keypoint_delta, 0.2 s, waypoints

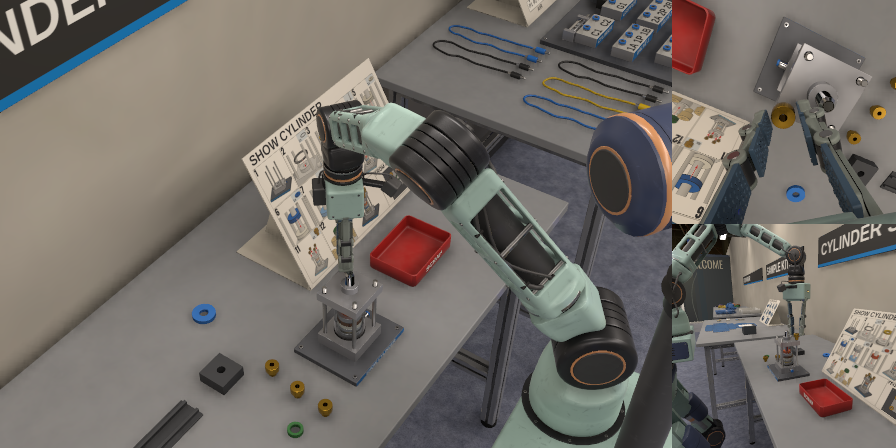R 7 1100 1129, 1 100 1, 8 0 -100, 31. Camera 1289, -1 67 74, 100 1 0

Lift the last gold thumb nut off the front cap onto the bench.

R501501501490500482509500517
